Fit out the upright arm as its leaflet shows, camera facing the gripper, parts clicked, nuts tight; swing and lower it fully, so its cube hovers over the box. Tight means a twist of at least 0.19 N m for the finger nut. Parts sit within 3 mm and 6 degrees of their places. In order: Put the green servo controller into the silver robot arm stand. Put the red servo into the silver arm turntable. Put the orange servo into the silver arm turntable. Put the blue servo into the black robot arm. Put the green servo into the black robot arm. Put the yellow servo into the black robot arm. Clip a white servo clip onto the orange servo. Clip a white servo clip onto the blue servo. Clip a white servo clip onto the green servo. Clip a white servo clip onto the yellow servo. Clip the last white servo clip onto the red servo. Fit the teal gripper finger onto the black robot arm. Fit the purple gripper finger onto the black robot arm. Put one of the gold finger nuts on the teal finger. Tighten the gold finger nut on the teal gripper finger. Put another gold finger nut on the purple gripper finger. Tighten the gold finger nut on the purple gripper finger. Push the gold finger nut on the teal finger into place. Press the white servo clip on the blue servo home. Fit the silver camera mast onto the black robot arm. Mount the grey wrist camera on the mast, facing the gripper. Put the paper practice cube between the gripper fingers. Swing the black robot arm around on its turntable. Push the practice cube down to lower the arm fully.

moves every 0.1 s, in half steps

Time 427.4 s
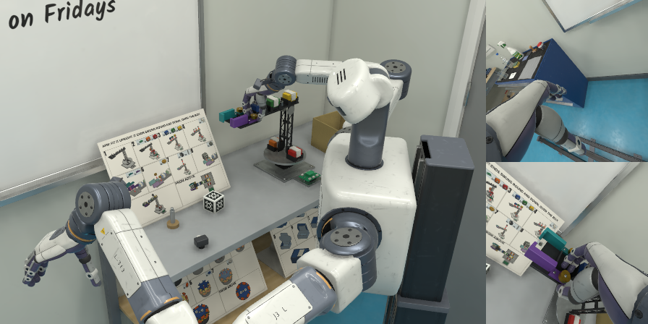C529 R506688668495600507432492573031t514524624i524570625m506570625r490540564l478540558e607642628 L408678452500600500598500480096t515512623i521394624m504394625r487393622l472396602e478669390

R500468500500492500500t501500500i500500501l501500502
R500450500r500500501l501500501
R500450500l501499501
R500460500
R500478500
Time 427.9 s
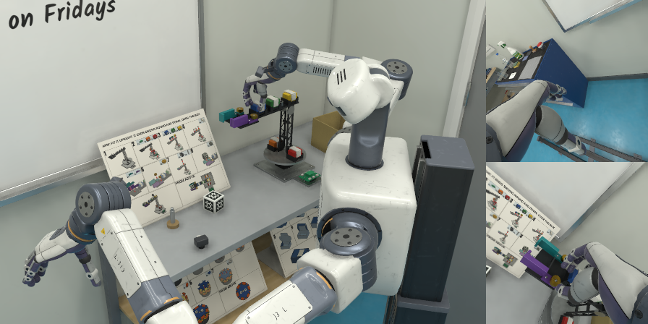C529 R506678668494600506430491571031t515524624i524570626m506570625r490540566l479539560e607642628 L408678452500600500598500480096t515512623i521394624m504394625r487393622l472396602e478669390

hold
hold
R500510500500488500500
R500520500502476499500
R501526502502470499500
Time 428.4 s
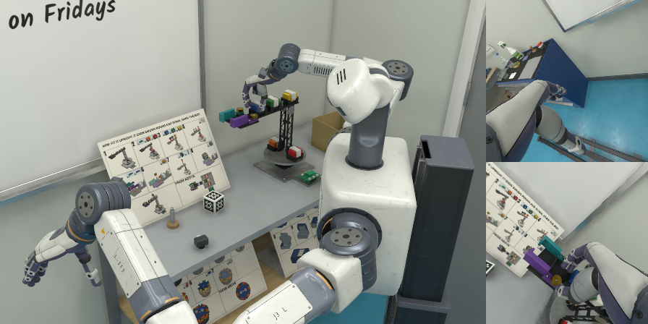C529 R506680668494600506423492563031t515524624i524570626m506570625r490540566l479539560e607642628 L408678452500600500598500480096t515512623i521394624m504394625r487393622l472396602e478669390

R501524502502468499500
R501526502502470499500
R500528500500474500500
R500528500500484500500
R500526500
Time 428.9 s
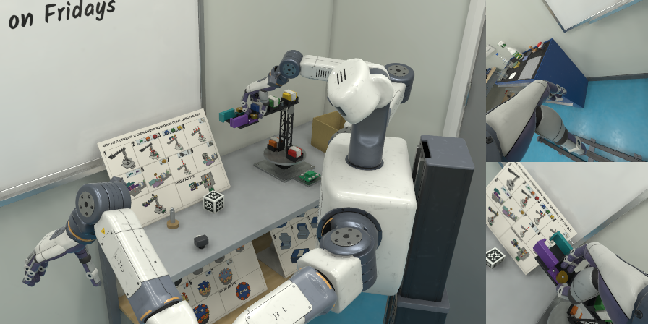C529 R506687668494600506412492546031t515524624i524570626m506570625r490540566l479539560e609644627 L408678452500600500598500480096t515512623i521394624m504394625r487393622l472396602e478669390

R500516500
hold
hold
Rt500505500i500494500m500495500
R499500498
Rt500505500i500494500m500495500
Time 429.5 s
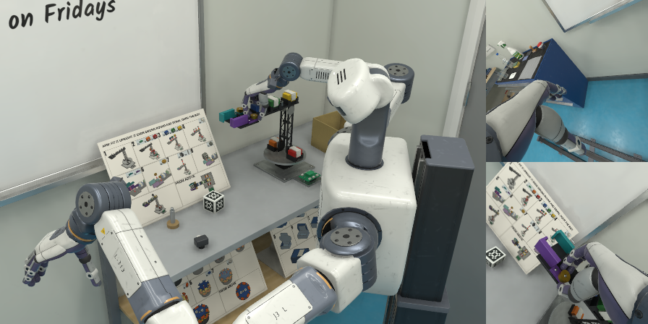C529 R506688668494600506412492546023t515528624i524565626m506566625r490540566l479539560e609644627 L408678452500600500598500480096t515512623i521394624m504394625r487393622l472396602e478669390

Rt500505500i500493500m500495500
Ri500494500m500495500
Rt500499500i500498500m500495500
Rt501513496i498492497m500495497r500500499l500500499
Rt503527490i497486494m500489494r500500497l500500497
Rt505537483i497481492m499485491l501500497
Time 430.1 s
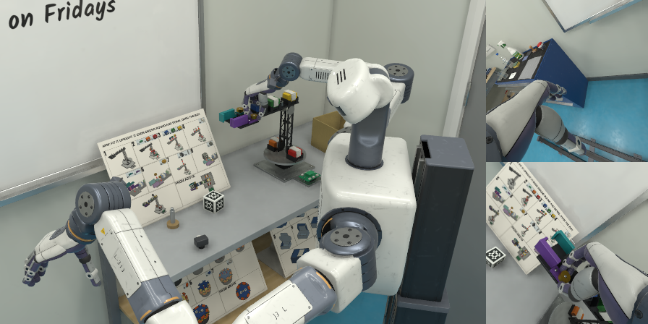C529 R506688668494600506412492546017t514530624i524562626m506562625r490540565l479539559e609644627 L408678452500600500598500480096t515512623i521394624m504394625r487393622l472396602e478669390

Rt504532486i497483493m499487493r500500497
Rt504524491i498487495m500490496r500500497l501501497
R500500500500502500500
R500498500500514500500i498486495r500500497
R500498500498528501500r500500497l500500498
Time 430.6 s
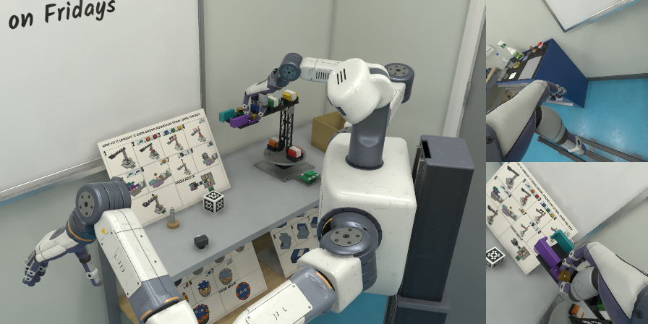C529 R506688668494600506413492549016t514531624i525562625m506562625r490540561l479540555e609644627 L408678452500600500598500480096t515512623i521394624m504394625r487393622l472396602e478669390

R499498498498536501500
R500498500499536503500t506525490m499488494r500501497l500500498
R500500500499536503500t508529488i496485494m499486493l500501498
R501498502498536504500t509532486i496483493m499484492
R501498502498524501500t508533485m499482491r499501499
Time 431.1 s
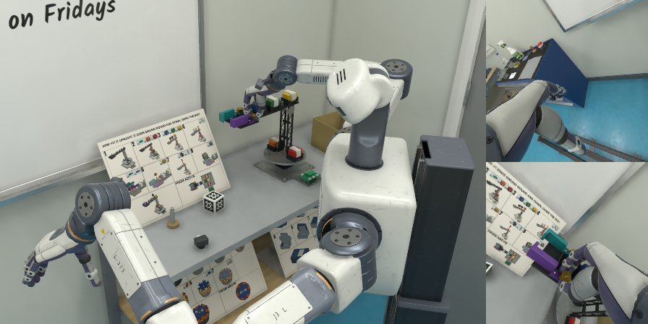C529 R506688667494600506432491573014t515532624i524559625m507563625r490541557l479541552e607641627 L408678452500600500598500480096t515512623i521394624m504394625r487393622l472396602e478669390

Rl500501499
Ri497485494r500502499
hold
hold
R502500503500512500500e496508505
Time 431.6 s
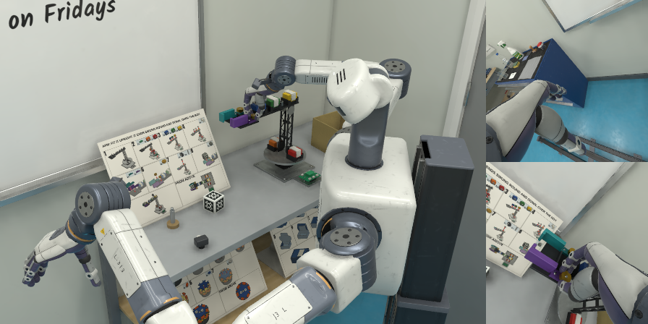C529 R506688667494600506436491576014t515532624i524559625m508563625r490543556l478542551e606641628 L408678452500600500598500480096t515512623i521394624m504394625r487393622l472396602e478669390

R502500503498524501500
R502500503498530501500
R504500502498530501500
R505500504498520501500t509533485i497487494m497480490
hold
